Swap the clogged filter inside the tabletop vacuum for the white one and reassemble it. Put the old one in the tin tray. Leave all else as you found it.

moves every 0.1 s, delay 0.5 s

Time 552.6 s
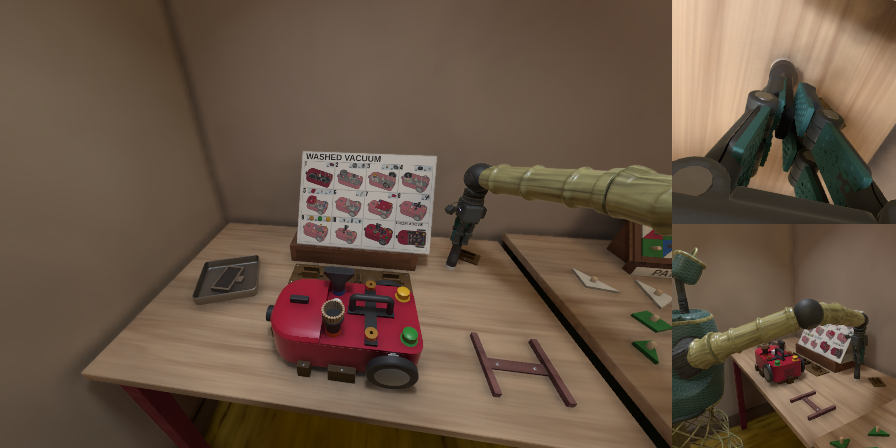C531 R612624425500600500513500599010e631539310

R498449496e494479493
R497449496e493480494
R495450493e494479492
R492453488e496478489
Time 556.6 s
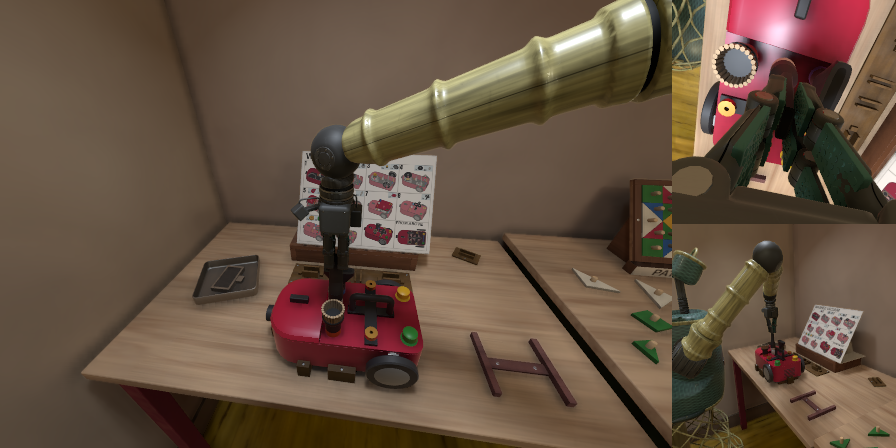C531 R501585351500600500513500599010e596486292

R500505500
R499506501500500500500
R499506501
R499506500
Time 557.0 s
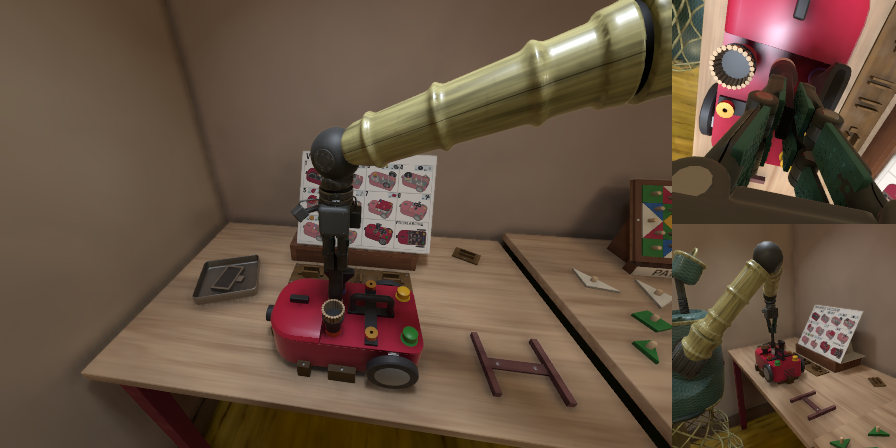C531 R501587352500600500513500599010e596486292

R499505500501500501497
R500505500501500501497
R499505500
R499506500
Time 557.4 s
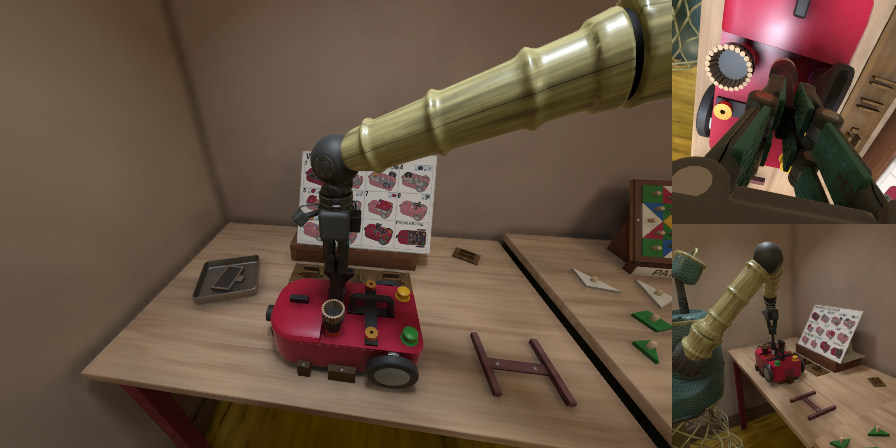C531 R501589352501600500513500599010e595487293

R499506500500500500497
R499504500500500500497
R500500500
R500500500500500501497
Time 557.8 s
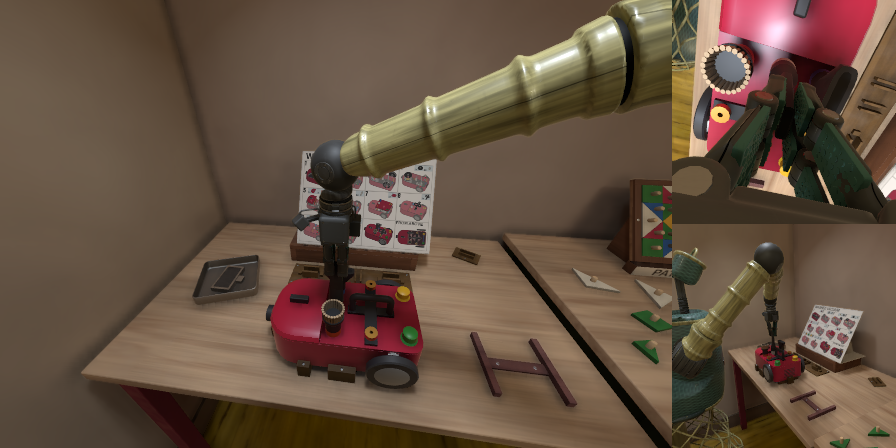C531 R501592352500600500513500599010e594487294

hold
hold
hold
hold
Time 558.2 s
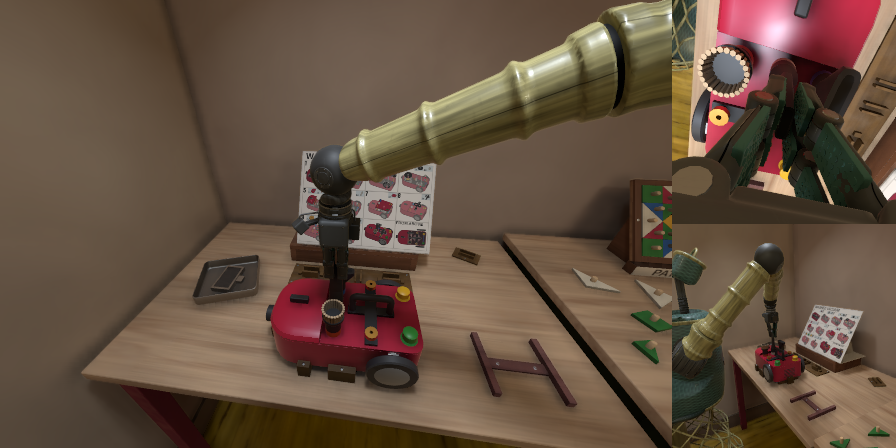C531 R501593352501600500513500599010e594487295

R499500500500500500515
hold
hold
hold
